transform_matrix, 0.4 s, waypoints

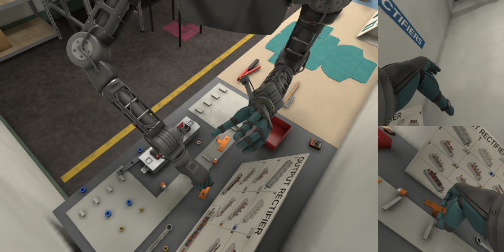R 433 47 27, 4 12 -99, 29 95 12, 8, tips 17 30 107, 18 64 107, 6 43 74, -10 40 66. L 460 93 395, 77 -62 -15, -50 -44 -75, 96, tips 15 12 123, 21 -106 124, 4 -106 125, -13 -107 122. Base. Camera 745 87 805, -56 -16 -81, -30 95 3
right matrix: -0.957 0.287 0.045 0.433 0.291 0.950 0.117 0.047 -0.009 0.125 -0.992 0.027; gripper: 0.008; thumb: 0.017 0.030 0.107; index: 0.018 0.064 0.107; middle: 0.006 0.043 0.074; ring: -0.010 0.040 0.066
left matrix: -0.391 -0.498 0.774 0.460 -0.653 -0.442 -0.615 0.093 0.648 -0.746 -0.152 0.395; gripper: 0.096; thumb: 0.015 0.012 0.123; index: 0.021 -0.106 0.124; middle: 0.004 -0.106 0.125; ring: -0.013 -0.107 0.122
base: 0.000 0.000 0.000

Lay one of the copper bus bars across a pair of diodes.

right matrix: -0.957 0.287 0.045 0.432 0.290 0.950 0.117 0.047 -0.009 0.125 -0.992 0.007; gripper: 0.009; thumb: 0.017 0.030 0.106; index: 0.017 0.064 0.108
left matrix: -0.392 -0.498 0.774 0.460 -0.653 -0.442 -0.615 0.093 0.648 -0.746 -0.152 0.395
